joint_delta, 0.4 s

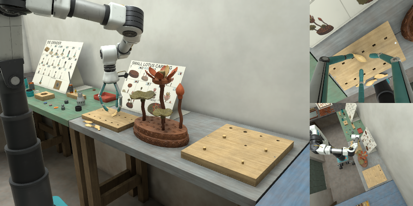R joints 76 23 -109 86 -104 64 36, 475 -11 67, 3 2 -100, -84 -54 -4, 60, tips 0 -36 199, 31 18 200, -32 18 200. Torso joints 486. Base. Camera -303 -1208 543, 63 71 -31, 74 -68 -4

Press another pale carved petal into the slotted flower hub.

R490491497486496492484501t500500500i500500500m500500500 B500500500
